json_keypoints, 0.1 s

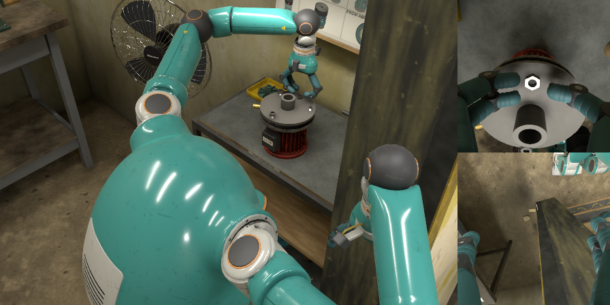R 182 -344 301, 0 0 -100, 0 100 0, 126, tips 0 -75 146, 12 74 147, -12 74 147. L 533 270 173, 0 1 -100, 27 -96 -1, 28, tips 0 23 129, 12 -22 130, -12 -22 130. Base. Camera -272 -660 1024, 38 64 -66, 85 -53 -3
{"right": {"points": [181.8, -344.2, 421.0, 182.0, -417.2, 301.0, 181.9, -271.1, 301.0], "thumb": [0.0, -74.9, 145.6], "index": [11.5, 73.6, 146.7], "middle": [-11.5, 73.6, 146.7]}, "left": {"points": [532.8, 269.5, 293.2, 538.9, 247.3, 173.1, 526.2, 293.2, 173.4], "thumb": [0.0, 22.9, 129.1], "index": [11.5, -21.9, 130.5], "middle": [-11.5, -21.7, 130.4]}, "base": [0.0, 0.0, 0.000]}

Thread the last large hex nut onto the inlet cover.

{"left": {"points": [533.1, 269.1, 284.2, 539.2, 247.1, 164.0, 526.3, 292.7, 164.3], "thumb": [0.0, 22.8, 129.2], "index": [11.5, -21.8, 130.5], "middle": [-11.5, -22.2, 130.7]}, "base": [-0.2, -0.1, 0.000]}
